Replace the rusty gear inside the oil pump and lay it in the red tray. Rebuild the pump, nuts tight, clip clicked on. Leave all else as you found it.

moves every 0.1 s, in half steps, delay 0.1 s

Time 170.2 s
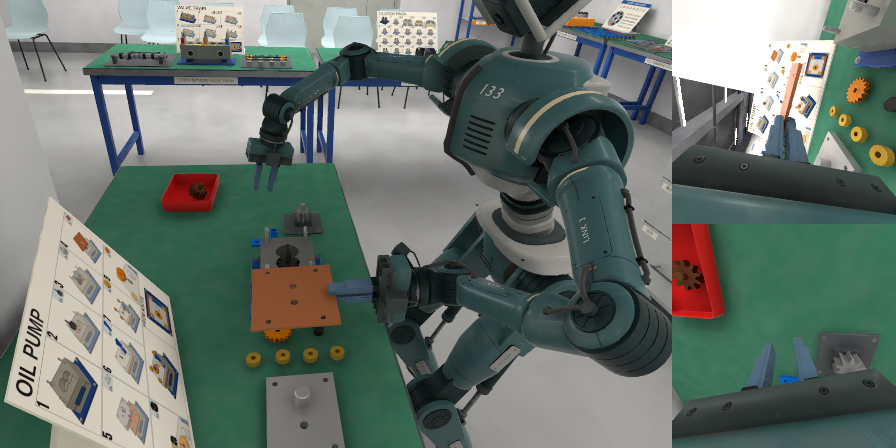C532 R463639518483598498593517532026e519568576 L501623397401500488500600499004e580587342

R601500458503488476500e495490494
R591500462503490479500
R570500471504492483500
R544502484502494487500
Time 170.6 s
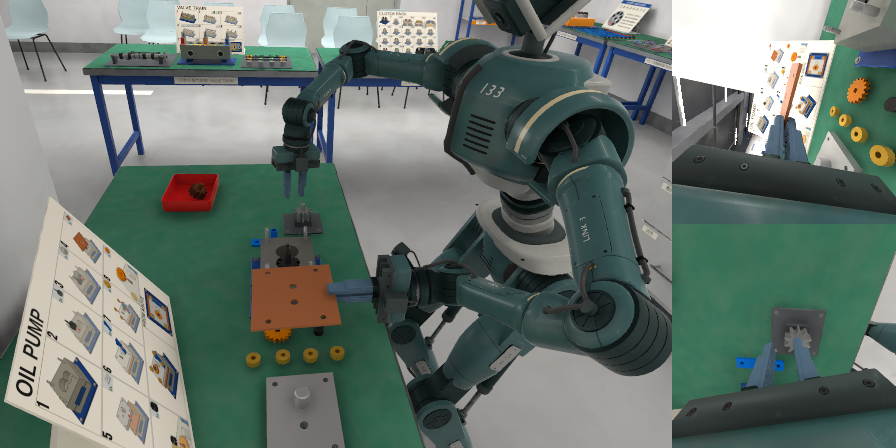C532 R482639510497600500592502540026e518567574 L501623397401500488500600499004e579587342

R519500492
R507500496
hold
hold
R500502500500512500500
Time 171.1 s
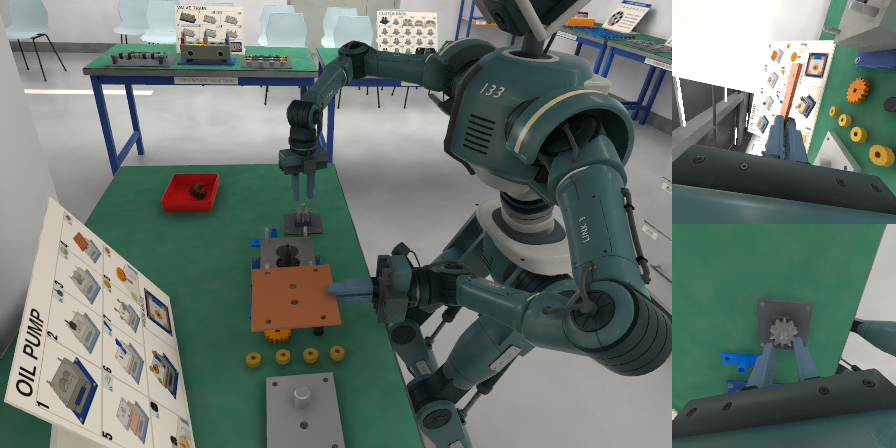C532 R485639509500600500591500541026e518567574 L501623397401500488500600499004e579587342

R500504500500530500500
R500504500500554500500
R500508500500570500500
R500516500500568500500
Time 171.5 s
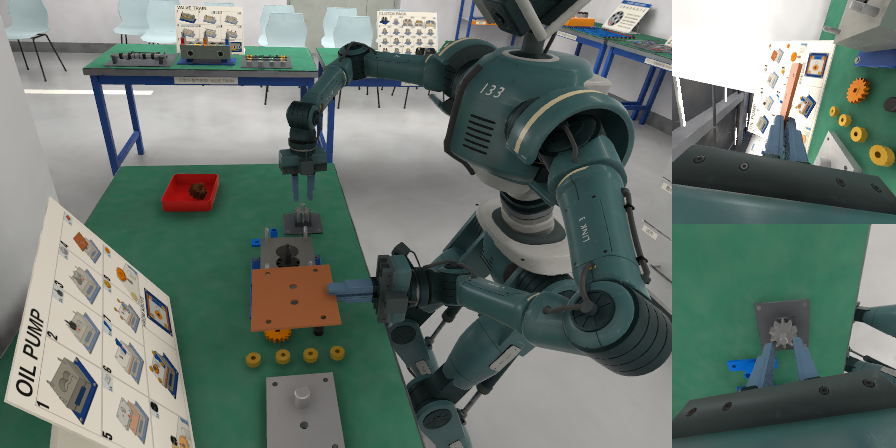C532 R485640509500600500599500512026e518568574 L501623397401500488500600499004e579587342

R500524500500552500500
R500528500500530500500
R500528500
R501518502
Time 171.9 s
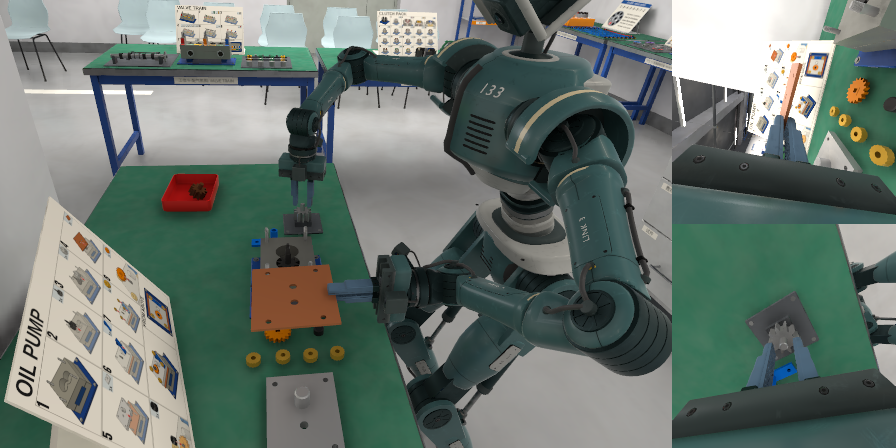C532 R485645509501600500598499480026e517571573 L501623397401500488500600499004e579587342

hold
hold
hold
R500500500500500500474
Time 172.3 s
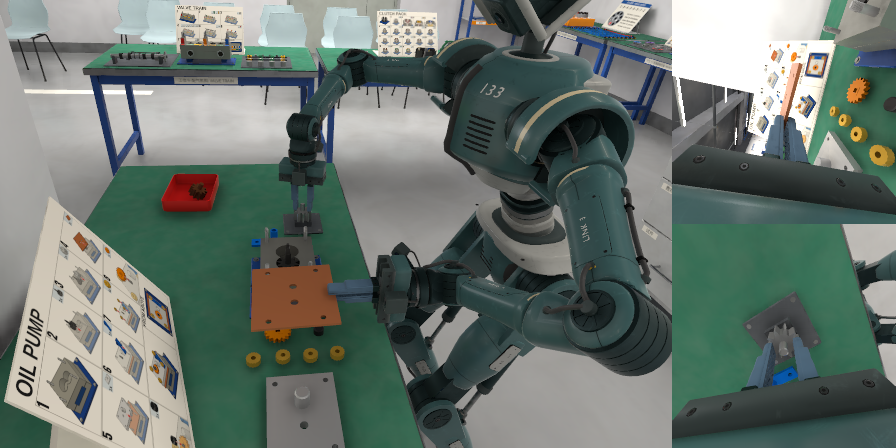C532 R485646509500600500598500480026e517572573 L501623397401500488500600499004e579587342

hold
hold
hold
hold
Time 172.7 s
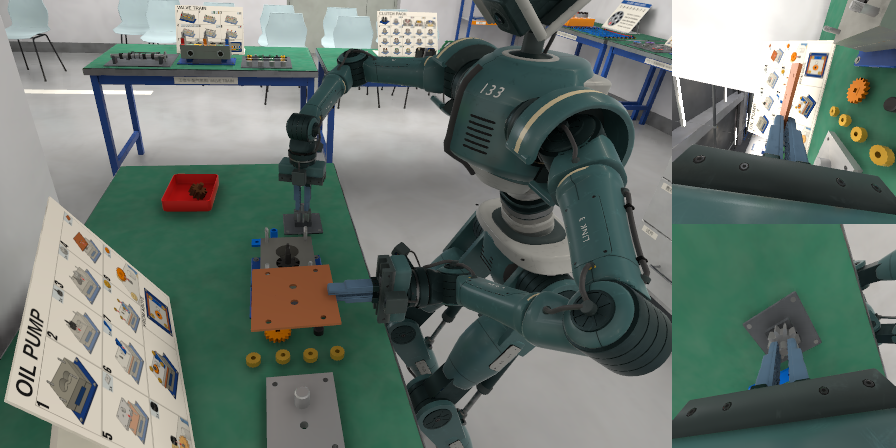C532 R484646509500600500598500480011e517572573 L501623397401500488500600499004e579587342

hold
R500496500
R500484500
R500466500e500478503
R500440494
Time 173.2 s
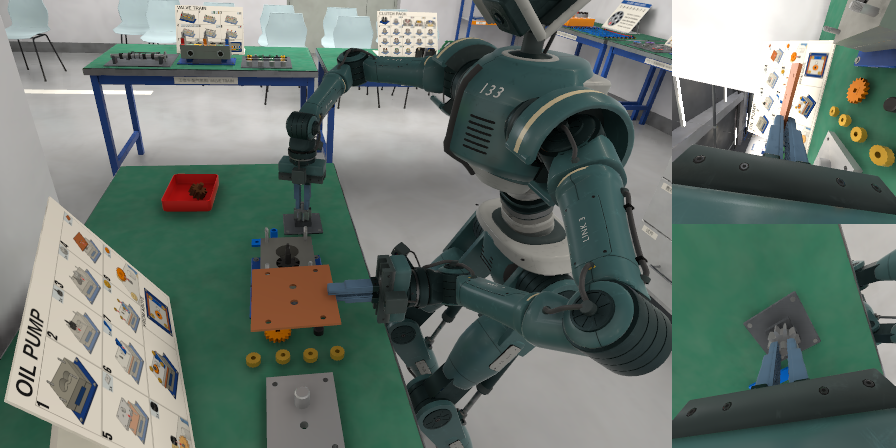C532 R484643509500600500598500480011e517570573 L501623397401500488501600499004e579587342

R500422484501498502500
R496422456500494500500
R493436424500490500500
R492454404500486500500
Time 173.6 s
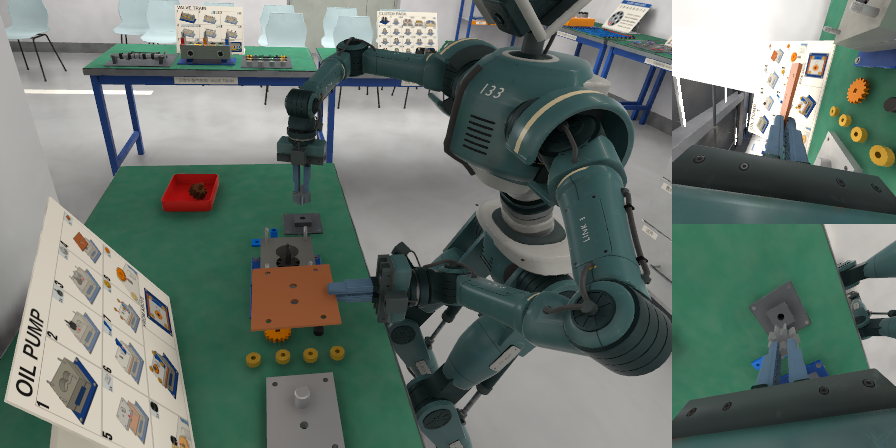C532 R484628500500600500599500485011e513564567 L501623397401500488500600499004e580587342

R491466397500484500500
R492470392500484500500
R492472392498484501500
R490472390498484501500
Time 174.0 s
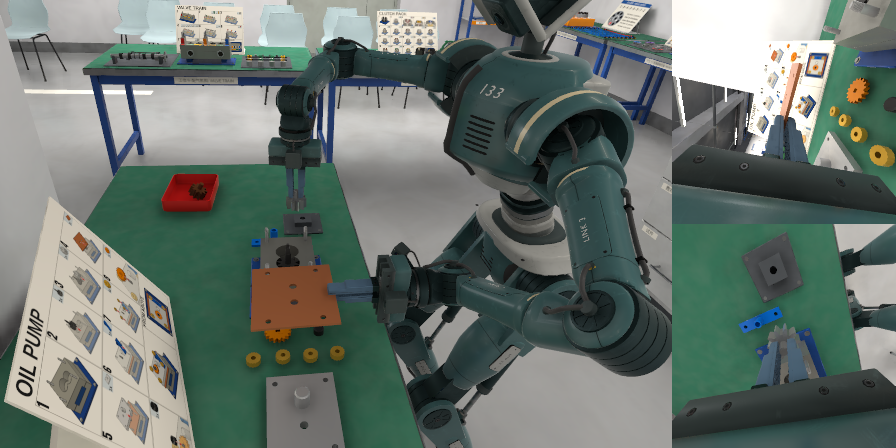C532 R481621473501600500600499498011e505562547 L501623397401500488500600499004e579587342

R490474396498484501500e484482395
R491486400498484501500e492490401
R493506411498486501500
R496536440500490500500
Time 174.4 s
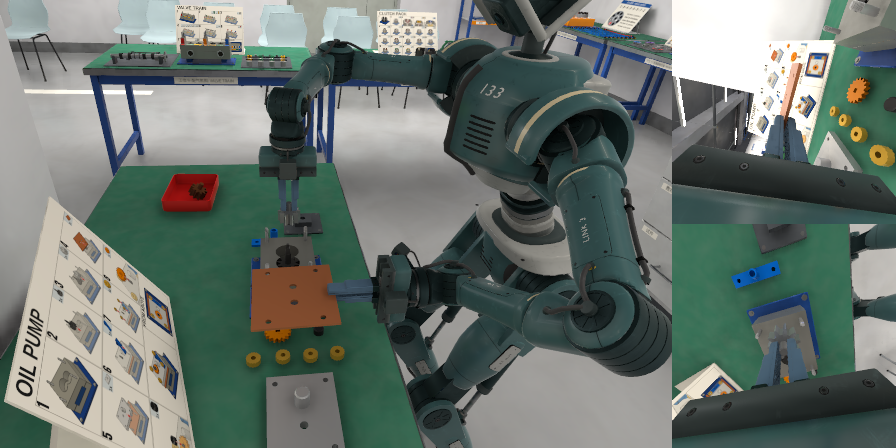C532 R479620453501600500600499509011e503560525 L501623397401500488500600500004e579587342

R498558470
R499556490
R500540500
R501518502
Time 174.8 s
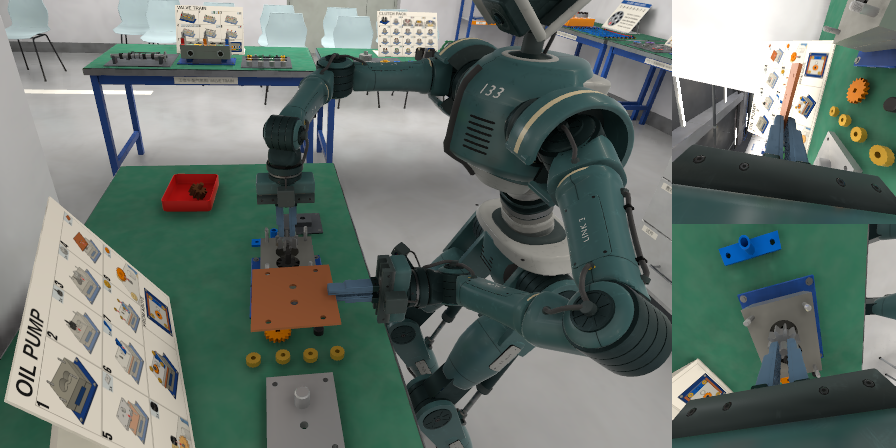C532 R479630450501600500599499510011e503566520 L501623397401500488501600499004e579587342

R501504502
hold
hold
R500500500498498501500
R500502500
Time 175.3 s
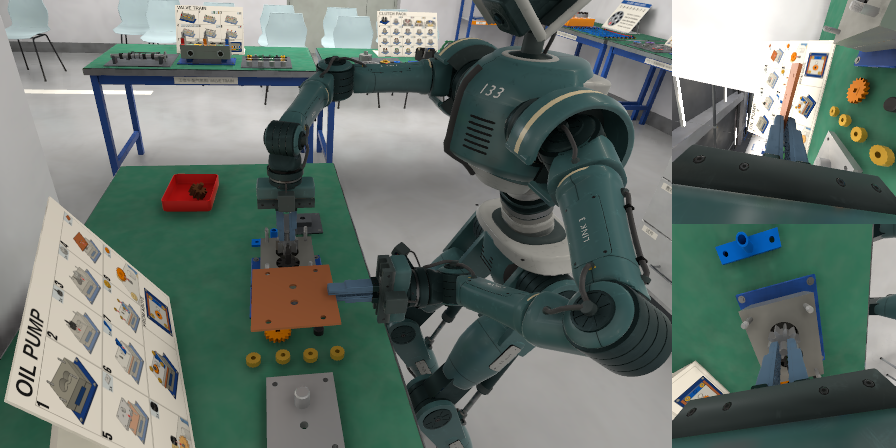C532 R479631450500600500599500510011e503567521 L501623397401500488500600499004e579587342

R500508500
R500514500499500498500
R503510500
hold
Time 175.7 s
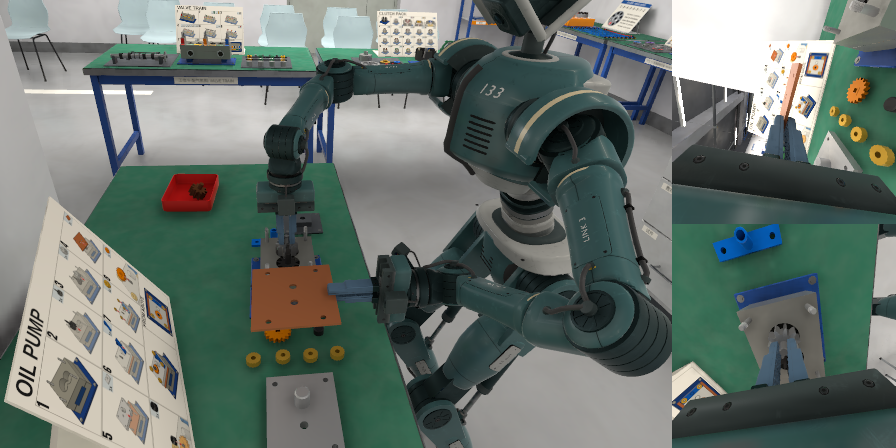C532 R479634450501600499599499511011e503568521 L501623397401500488501600499004e579587342

hold
hold
hold
R500508500
R500518500
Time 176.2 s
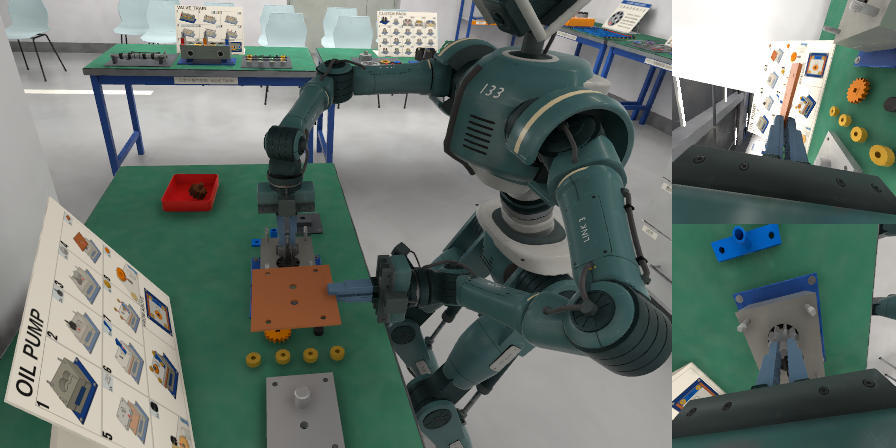C532 R479634450501600499599499511011e503569521 L501623397401500488500600499004e579587342

R500524500
R500522500
hold
R503502500
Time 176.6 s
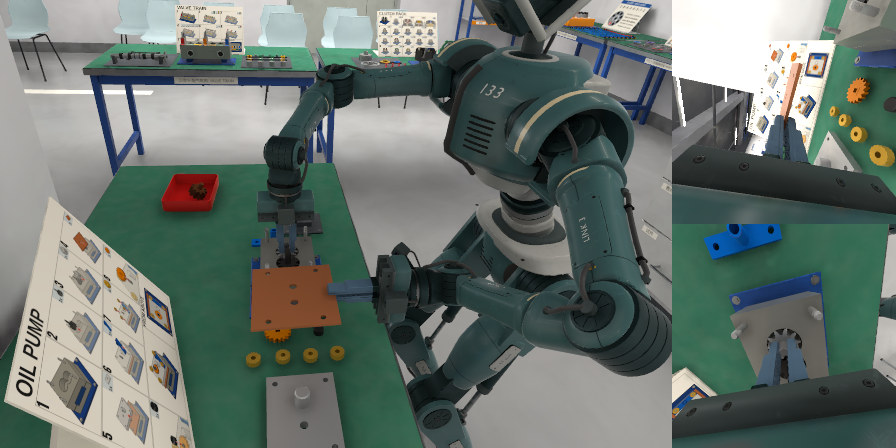C532 R479638450501600499599499511011e503571520 L501623397401500488500600499004e579587342

hold
R501502502
R501504502500500500529
hold
